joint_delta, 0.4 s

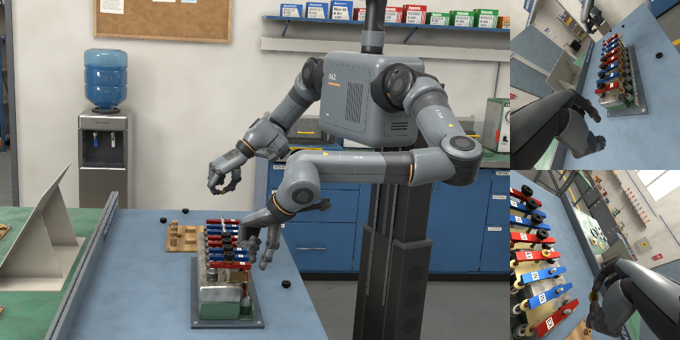R joints 5 49 -51 135 -9 -84 54, 429 -165 236, 9 -26 -96, 99 13 6, 6, tips 17 29 108, 25 60 108, 6 44 68, -13 41 61. L joints 15 65 -24 103 90 -58 -60, 539 299 217, 17 4 -98, -25 97 0, 13, tips 16 -26 123, 25 -67 125, 6 -43 74, -13 -40 67. Torso joints 890. Base. Camera 1129 1417 719, -44 -87 -23, -89 45 5

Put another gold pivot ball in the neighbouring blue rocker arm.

R618335450426477317543494t501503499i500497500m500500499r500500500 L500500500499500500499501t500500500i500500500m500500500r500500500
